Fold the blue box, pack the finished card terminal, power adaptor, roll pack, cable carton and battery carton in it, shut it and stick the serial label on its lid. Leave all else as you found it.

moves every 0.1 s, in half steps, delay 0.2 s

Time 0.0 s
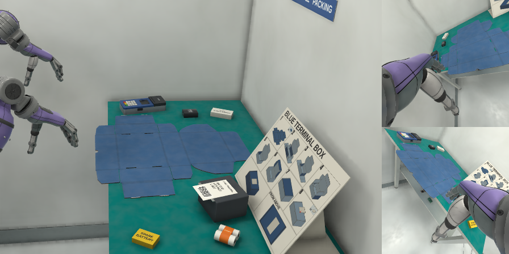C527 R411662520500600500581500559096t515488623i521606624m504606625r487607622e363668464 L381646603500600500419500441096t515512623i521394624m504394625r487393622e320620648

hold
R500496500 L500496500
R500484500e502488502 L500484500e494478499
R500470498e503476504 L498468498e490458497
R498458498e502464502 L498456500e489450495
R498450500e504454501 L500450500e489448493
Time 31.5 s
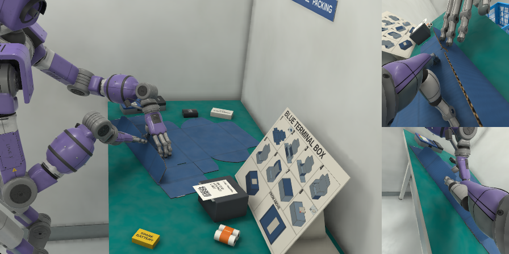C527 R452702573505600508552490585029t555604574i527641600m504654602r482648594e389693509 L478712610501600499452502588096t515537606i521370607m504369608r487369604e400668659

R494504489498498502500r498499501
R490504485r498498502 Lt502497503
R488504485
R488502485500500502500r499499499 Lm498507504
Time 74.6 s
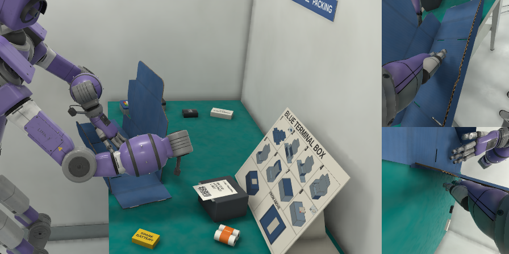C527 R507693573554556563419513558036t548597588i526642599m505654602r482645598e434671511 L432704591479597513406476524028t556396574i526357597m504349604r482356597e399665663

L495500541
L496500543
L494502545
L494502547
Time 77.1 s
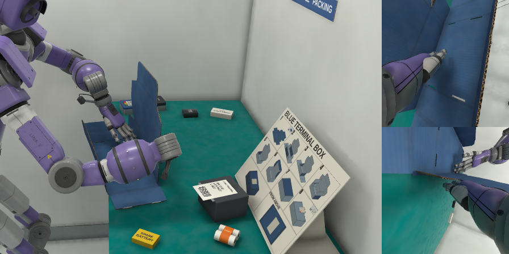C527 R504693564562556554428513569036t548597588i526642599m505654602r482645598e425676503 L436704612480597517410475537029t556396574i526357597m504347602r483357599e386654679

R496500488500506500500 L509502505500506500500r499498499
R496500488500506500500 L508502503500508500500e504490503
R494500489500508500500 L508500503500508500500r499498498
R494500487500508500500 L510500503500506500500r499498498
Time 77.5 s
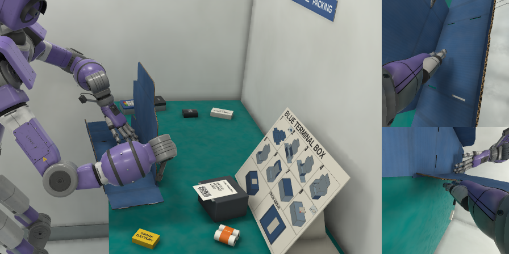C527 R503694561565557551432513572036t548597588i526642599m505654602r482645598e422678501 L438704613481597517413476542029t556396574i526357597m504347602r482355598e386652680

R492500487500508498500 L510500503500506500500
R492500487500508498500 L508500503500508500500
R492500489500506500500e484510498 L506500503500506500500
R497500492 L504500501500504500500
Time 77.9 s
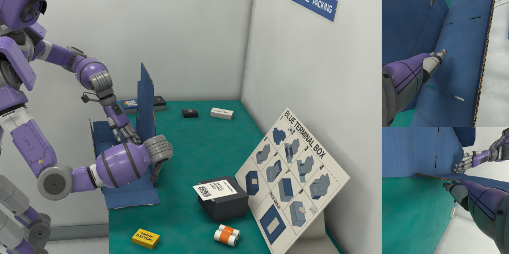C527 R501693558568556546437514576036t548597588i526642599m505654602r482645598e419679499 L440704614482597519415475547029t556396574i526357597m504347602r482354597e387651680

hold
hold
hold
R498502500 L500502500r500500499
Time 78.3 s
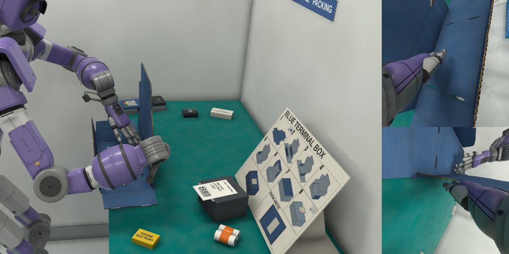C527 R501693557569556545438513578036t548597588i526642599m505654602r482645598e418680499 L440704614483597519417475550029t556396574i526357597m504347602r482354597e387651680

Re494496501 Lr500500499e498494498
R500502500e492488503 Lr500498497e494488497
R500502500e491478505 L498502500r500499498e491482495
Re489474506 Lr500498497e491478493
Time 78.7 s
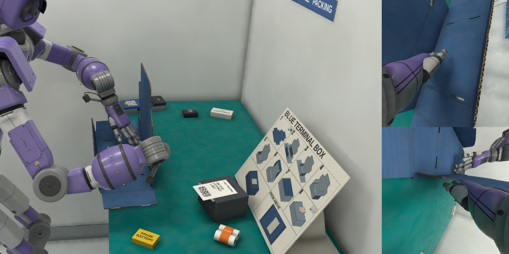C527 R501693557569556545439513578036t548597588i526642599m505654602r482645598e417679499 L440704614483597519417476549029t556396574i526357597m504347602r482356599e387650680

R498504500500502502500e489466506 Lr500499498e491474491
Re489462508 L500504498e489472489
R500504500500500500500e489456511 Le488468487
Re490454513 Le488466485
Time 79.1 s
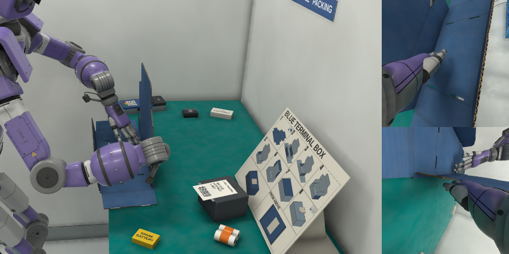C527 R501694557569556545439513578036t548597588i526642599m505654602r482645598e415672501 L440705614483597519417475549029t556396574i526357597m504347602r482358601e385644678

Re492450513 Le486464486
R498500498e494448513 Le488464483
Re496452515 L498500500e488468483
R498502500e498458514 Le488474485
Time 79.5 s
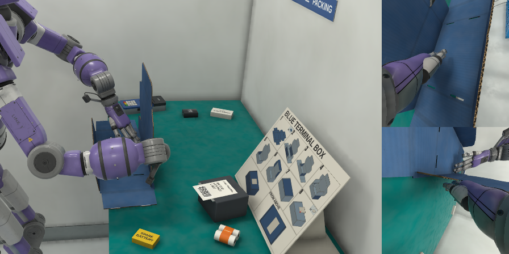C527 R501694557569556545439513578036t548597588i526642599m505654602r482645598e413661504 L440704614483597519417475549029t556396574i526357597m504347602r482358601e383636674

R500500500e499464510 L500500500e490478487
R500496500e501470508 Le493482491
L500496500r500497497
L500498500
